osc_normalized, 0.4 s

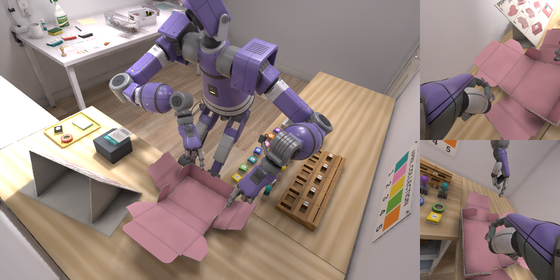R 368 141 134, 4 4 -100, 56 83 5, 0, tips 33 78 94, 29 110 122, 5 40 64, -10 38 59. L 425 400 168, -8 3 -100, -94 32 9, 0, tips 33 -78 94, 29 -110 122, 6 -40 64, -10 -38 58. Base. Camera 893 503 838, -63 -36 -69, -56 82 9

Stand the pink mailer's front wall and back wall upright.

[0.000, 0.000, 0.000, 0.000, 0.000, 0.000, 1.00, 0.000, 0.000, 0.000, 0.000, 0.000, 0.000, 0.000, 0.000, 0.000, 0.000, 0.000, 0.000, 0.000, 0.000, 0.000, 0.000, 0.000, 0.000, 1.00, 0.000, 0.000, 0.000, 0.000, 0.000, 0.000, 0.000, 0.000, 0.000, 0.000, 0.000, 0.000, 0.020, -0.002, 0.000]
